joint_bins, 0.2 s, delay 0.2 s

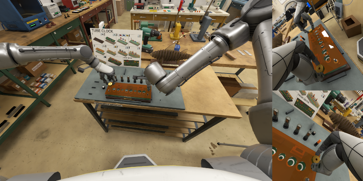R joints 104 49 -121 135 44 -72 137, 552 -119 86, -1 -1 -100, 96 -26 -1, 13, tips 15 30 134, 17 71 136, 7 48 73, -11 44 65. L joints 83 60 -86 105 120 -47 -47, 602 139 86, -1 1 -100, 8 100 1, 13, tips 15 -30 134, 16 -71 135, 7 -48 68, -12 -47 60. Torso joints 721. Base. Head -4 50. Camera 133 -4 555, 64 -5 -77, -7 -100 0

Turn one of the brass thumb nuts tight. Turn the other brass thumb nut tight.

127 139 124 123 112 162 93 35 128 128 128 128 128 128 128 128 128 128 128 129 134 132 104 144 42 147 237 34 128 129 128 128 128 128 128 129 131 128 129 130 128 128 128 128 128 128
